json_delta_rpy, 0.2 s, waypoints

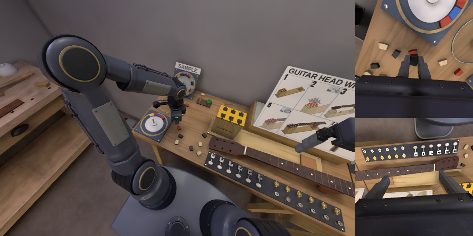R 297 -266 323, 0 0 -100, 0 100 0, 110. L 373 203 85, 1 -1 -100, 88 48 0, 17. Base. Camera 36 32 648, 51 25 -82, 44 -90 0

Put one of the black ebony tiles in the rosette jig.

{"right": {"position": {"x": 0.0, "y": 0.1, "z": 0.1}}, "left": {"position": {"x": -5.5, "y": 60.5, "z": 6.9}, "rotation": {"roll": 0.5, "pitch": 0.3, "yaw": 12.8}, "grip": 0.00}, "base": {"forward": 0.0, "left": -0.2, "turn_left": 0.0}}
